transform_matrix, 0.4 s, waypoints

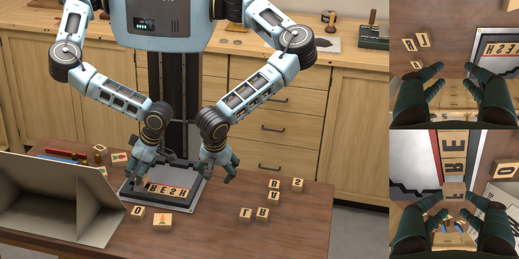R 366 -14 75, -3 -35 -94, 100 -9 0, 36, tips 19 -26 131, 19 26 131, -19 19 130, -19 -19 130. L 396 235 132, -36 4 -93, -10 -99 0, 36, tips 19 26 131, 19 -26 131, -19 -26 131, -19 26 131. Base. Camera 1584 391 991, -84 -16 -51, -19 98 0
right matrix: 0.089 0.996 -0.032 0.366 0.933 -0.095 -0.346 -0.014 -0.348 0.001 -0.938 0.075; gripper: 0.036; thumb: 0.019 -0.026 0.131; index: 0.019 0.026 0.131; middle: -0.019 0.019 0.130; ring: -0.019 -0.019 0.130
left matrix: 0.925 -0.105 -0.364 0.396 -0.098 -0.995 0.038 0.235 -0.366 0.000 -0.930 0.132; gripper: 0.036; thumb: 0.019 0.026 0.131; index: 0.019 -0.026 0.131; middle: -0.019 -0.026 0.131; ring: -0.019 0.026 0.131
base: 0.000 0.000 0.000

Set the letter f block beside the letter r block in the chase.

right matrix: 0.093 0.995 -0.032 0.365 0.934 -0.099 -0.343 -0.012 -0.345 0.002 -0.939 0.065; gripper: 0.020; thumb: 0.019 -0.018 0.129; index: 0.019 0.014 0.128; middle: -0.019 0.016 0.129; ring: -0.019 -0.016 0.129
left matrix: 0.928 -0.107 -0.356 0.396 -0.095 -0.994 0.052 0.235 -0.359 -0.015 -0.933 0.132; thumb: 0.019 0.027 0.131; middle: -0.019 -0.025 0.130
base: 0.001 0.000 0.000
